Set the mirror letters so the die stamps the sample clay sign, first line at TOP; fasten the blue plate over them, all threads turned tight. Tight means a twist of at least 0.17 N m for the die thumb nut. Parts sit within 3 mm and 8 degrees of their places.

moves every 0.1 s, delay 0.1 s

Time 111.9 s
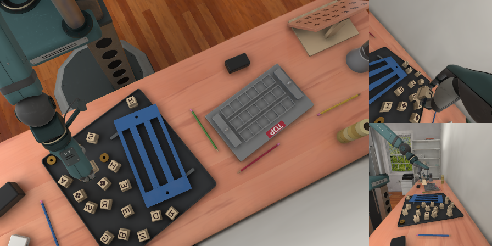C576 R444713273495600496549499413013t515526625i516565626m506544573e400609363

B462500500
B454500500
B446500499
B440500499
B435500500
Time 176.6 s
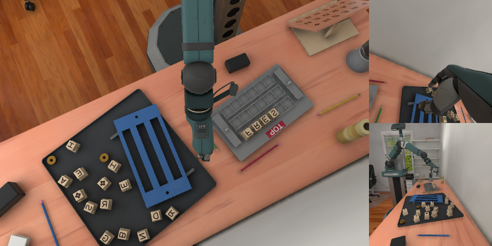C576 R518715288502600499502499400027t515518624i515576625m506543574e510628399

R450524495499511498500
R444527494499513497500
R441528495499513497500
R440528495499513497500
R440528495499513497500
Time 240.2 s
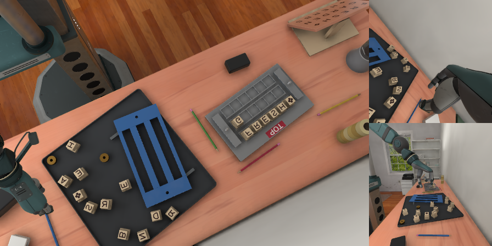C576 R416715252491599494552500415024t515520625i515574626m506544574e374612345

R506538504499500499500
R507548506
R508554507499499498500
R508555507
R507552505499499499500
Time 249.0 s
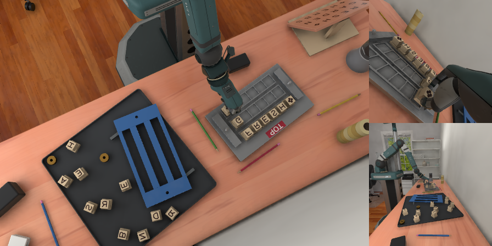C576 R543757329501600492559493420012t515528624i516565625m506544570e501628388

R500505501497501497500
R500506501
R500505501
hold
R499501500
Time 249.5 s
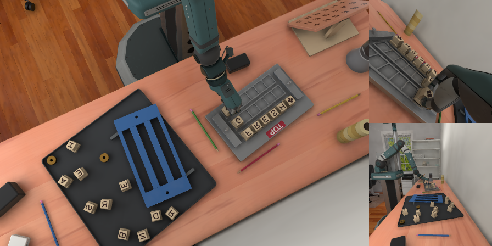C576 R543760329504599489558489419012t515528624i516565625m506544570e501630386

R498500500
hold
R500502499503500502500
R502504498505500503500
R503504499505500503500
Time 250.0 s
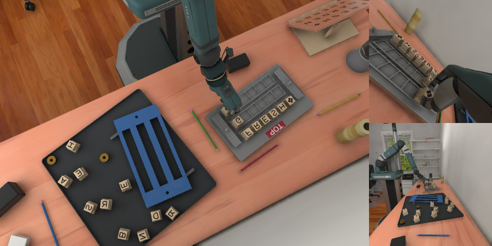C576 R543760329502600491558492419012t515528624i516565625m506544570e501630386

R504503500503499502500
R502502501
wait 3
Rt501502500i500499500
R500501500t501500500i500499500
Rt500498500i500502500
Rt500496500i500504500
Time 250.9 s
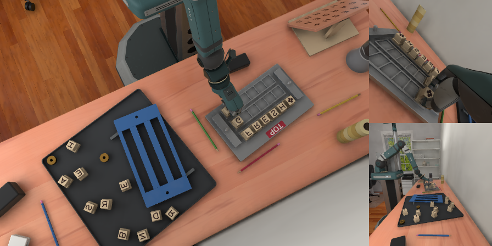C576 R544761329500600495559496419012t515527624i516566626m506544570e502631386

Rt500496500
Rt500498500i500504500m500500501
Rt500499500m500500502
Rt500499500
R500496500m500500502
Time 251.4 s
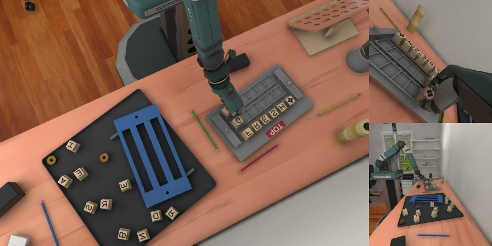C576 R544762329500600495559496419019t515524624i516571626m506544571e502632386

R500489500i499500500m500500502
R499479500
R498469500m500500502
R490464495500503500500
R477464488501506500500
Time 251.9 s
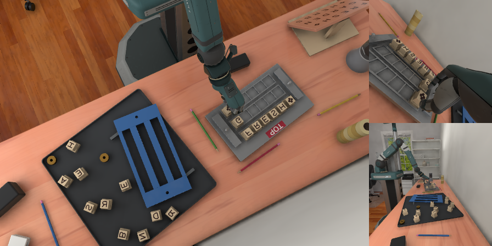C576 R544752328500600495559496419020t515523624i515571626m506544574e500626389

R464466481501510500500
R455468476501512499500
R450469474501513499500
R448470473501513500500
R447471473501513500500
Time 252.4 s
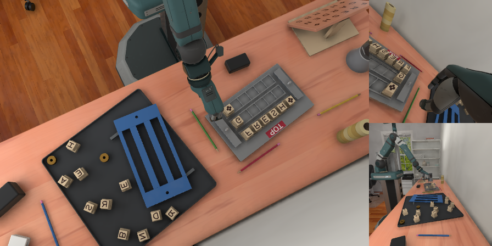C576 R524735318500600496542497409020t515523624i515571626m506544574e487616395

R446473473501513500500
R446473472501513499500
R447472472501513499500
R449473474500512499500
R453475477500511500500
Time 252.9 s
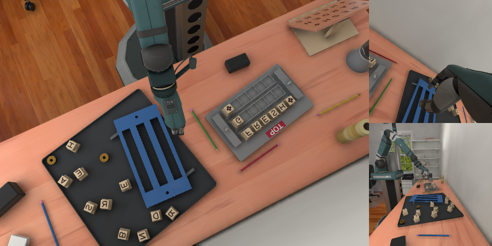C576 R498721304501600498520498402020t515523624i515571626m506544574e475611397

R461481481500508500500
R472487486500506500500
R483493492500504500500
R492496497
hold
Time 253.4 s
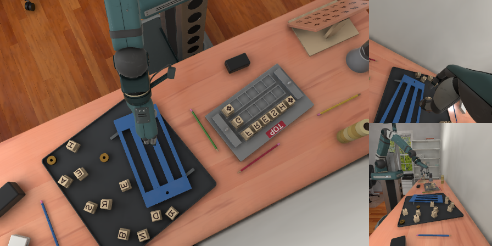C576 R484714297502600498509498400020t515523624i515571626m506544574e469610398

hold
hold
R493504500500501500500t500493500i500506500
R484508500500503500500
R472514500500506500500
R462519500500508499500
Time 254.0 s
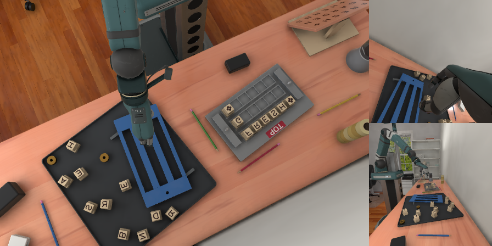C576 R481715297501600498507498400026t515518624i515575626m506544574e468611397

R452524501500511499500i500501500
R445526500499512499500
R441528501499512499500
R441528501499512500500
R441528501499512500500
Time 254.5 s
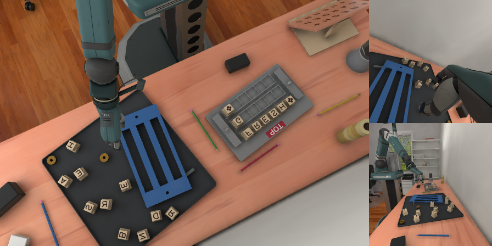C576 R458727297503600497488498401030t515516624i515578626m506544574e461615391

R441528500499512499500
R441529501500512499500
R442529501499512500500
R446529502499511500500
R451529501499509500500
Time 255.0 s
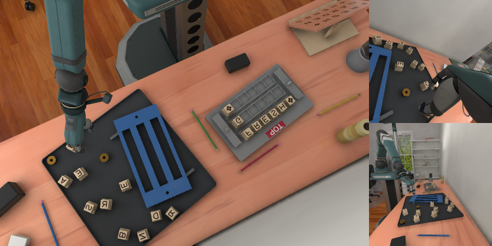C576 R429742297504600496468497405030t515516624i515578626m506544574e448624383

R461530501499507500500
R471531501499505500500
R484527501500503500500
R493521501
R498512501
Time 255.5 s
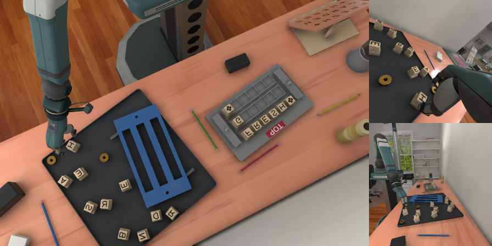C576 R412757297504600495457497410030t515516624i515578626m506544574e439635377

hold
hold
hold
R500505500t500505500i500494500
R500510500499500500500
R500513499t500505500i500494500
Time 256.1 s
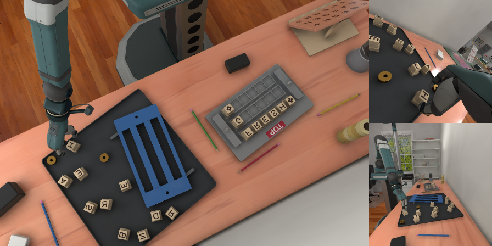C576 R411760297503600495457497410029t515517624i515577626m506544574e438638375

R500511499t500504500i500494500
R500507500t500504500i500494500
Ri500494500
Rt500504500i500494500
Rt500504500i500494500
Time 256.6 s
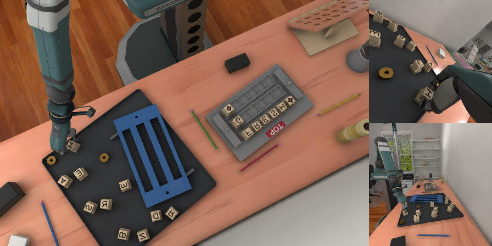C576 R411765296503600494457496410017t515523624i515567626m506544574e437641373

Rt500504500i501493500
Rt500501500i500497499
R499501500499503498500m500500499
R499502501497507495500m500500498
R498502501495513492500
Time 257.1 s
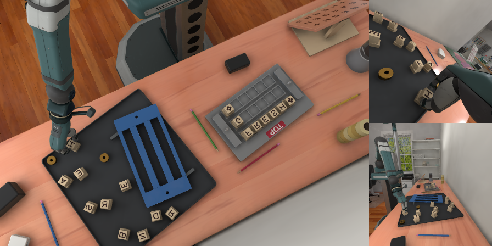C576 R411765296504600494455496411014t515525625i515563626m506544574e437641373

R498501502492517488500
R498501503489521486500
R498502504486524484500
R498503505483524484500
R498503505481522484500
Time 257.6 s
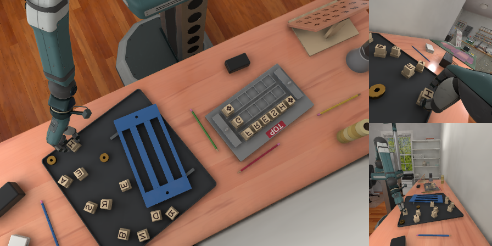C576 R411765297520594474429496430014t515524625i515563625m506544573e435642374

R499503504480519487500
R499503503481515489500
R499503503486510492500
R499502502490506495500
R500501501495503497500
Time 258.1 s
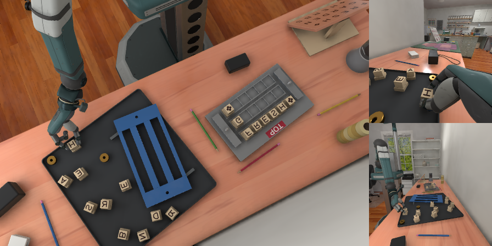C576 R411766297527576440411496455014t515524625i515563625m506544573e434647372

R500500501498501499500
R500500500
hold
Rt500501500i500499500
hold
Rt500499500i500501500
Rt500497500i500503500
Rt500495500i500506500
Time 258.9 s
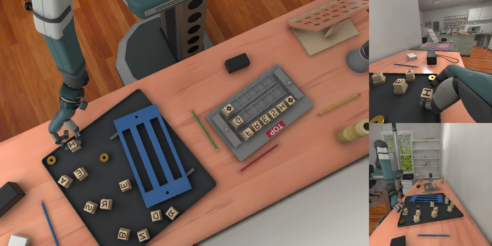C576 R411766297527572436409496458015t515524625i515563626m506544573e433648371

Rt500489500i500515500m500500501
Rt500494500i500512500
hold
Rm500500501
hold
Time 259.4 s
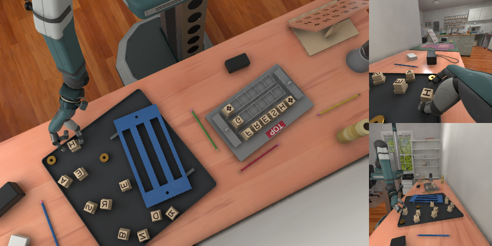C576 R411766297527572436409496458030t515515625i515577626m506544574e433648371

R500498500
R500492500
R500486500502499501500
R500485499508494505500
R500487497516488509500
R501491495523481515500
